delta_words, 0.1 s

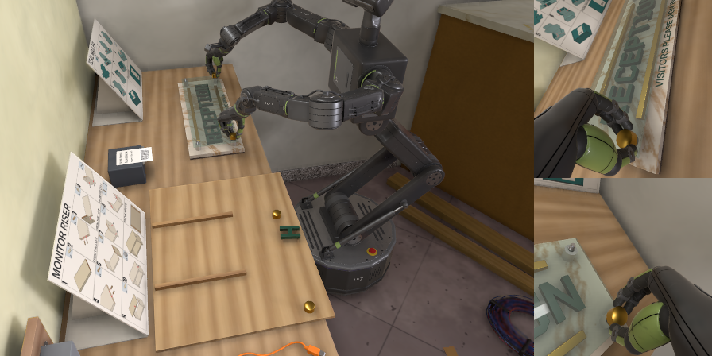R -214 917 1776, 0 100 0, -67 1 74, 19, tips 15 30 124, 24 64 125, 6 64 125, -10 43 56, -22 42 51. L -106 918 1318, 1 100 0, 79 0 -62, 18, tips 16 -31 124, 23 -63 125, 6 -65 125, -10 -43 56, -22 -41 51. Base. Camera 984, 1 65 76, 100 -1 0

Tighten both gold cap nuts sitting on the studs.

R left 1 up 1 near 1 cw 17 close 15t503511497i499493498m500496498r500500500l501499500 L left 3 up 2 near 2 cw 17 close 15t497488496i499506498m500507497r500500500l501501501 B500500500
